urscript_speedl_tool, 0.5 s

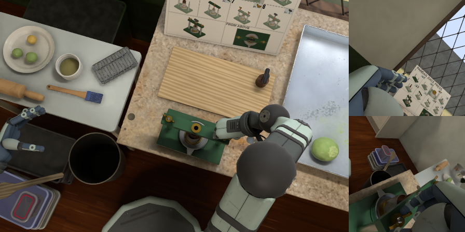R 148 919 147, 5 100 -2, -100 5 3, 11, tips 11 22 104, 13 56 105, 6 36 61, -8 34 54. L -315 744 138, 98 -5 19, 19 -12 -97, 81, tips 13 10 103, 18 -89 104, 3 -89 105, -11 -90 102. Base. Camera 1093, 0 98 22, 100 0 0

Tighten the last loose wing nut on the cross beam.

speedl(in_tool([-0.003, 0.003, 0.000, 0.01, 0.02, 0.36]), a=5) # right
rq_move(236) # right
set_thumb([0.001, 0.007, 0.000]) # right
set_index([0.000, -0.006, 0.000]) # right
set_middle([0.000, 0.000, -0.003]) # right
set_ring([0.000, 0.002, -0.003]) # right
speedl(in_tool([0.000, 0.000, 0.000, 0.00, 0.00, 0.00]), a=5) # left
rq_move(0) # left
set_thumb([0.000, 0.000, 0.000]) # left
set_index([0.000, 0.000, 0.000]) # left
set_middle([0.000, 0.000, 0.000]) # left
set_ring([0.000, 0.000, 0.000]) # left
set_base([0.000, 0.000, 0.000])
